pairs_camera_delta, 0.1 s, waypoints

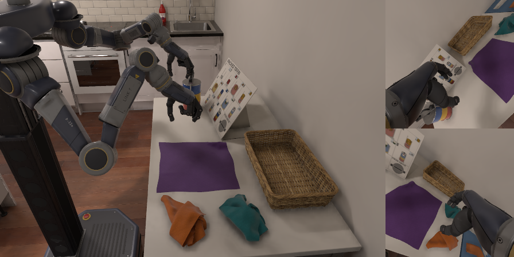R -32 -38 892, 0 83 56, 100 -5 7, 59, tips 15 10 125, 24 84 125, 6 83 126, -10 40 66, -21 39 59. L -60 -241 1176, 0 83 56, -98 -10 15, 59, tips 15 -10 124, 23 -84 125, 6 -84 125, -10 -40 66, -21 -39 60. Base. Camera 1604, 0 -83 -55

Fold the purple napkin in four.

R: position x=+0 y=-1 z=+2 rotation rx=-0.2 ry=+0.0 rz=+0.0 grip=-1 thumb thumb_x=+0 thumb_y=+0 thumb_z=-1 index index_x=+0 index_y=+0 index_z=+0 middle middle_x=+0 middle_y=+0 middle_z=+0 ring ring_x=+0 ring_y=+0 ring_z=-1 little little_x=-1 little_y=+0 little_z=+0 | L: position x=+0 y=-1 z=+2 rotation rx=-0.2 ry=+0.0 rz=+0.0 grip=+1 thumb thumb_x=+0 thumb_y=+0 thumb_z=+0 index index_x=+0 index_y=+0 index_z=+0 middle middle_x=+0 middle_y=+1 middle_z=+0 ring ring_x=+0 ring_y=+0 ring_z=+0 little little_x=-1 little_y=+0 little_z=+0 | base forward=-6 left=-17 turn_left=+0.0
